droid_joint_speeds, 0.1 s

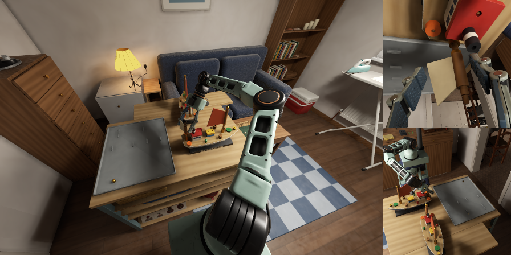R joints 49 73 75 74 146 -88 -102, 537 -1 998, -29 51 -81, -86 -50 0, 76. Torso joints 394. Base. Head -16 45. Camera -2 113 1533, 68 -19 -71, -27 -96 0

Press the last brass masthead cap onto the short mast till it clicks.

[-0.08, -0.08, 0.07, -0.28, 0.05, -0.30, -0.10, 0.45, 0.000, 0.000, 0.000, 0.00, 0.00, 0.00]
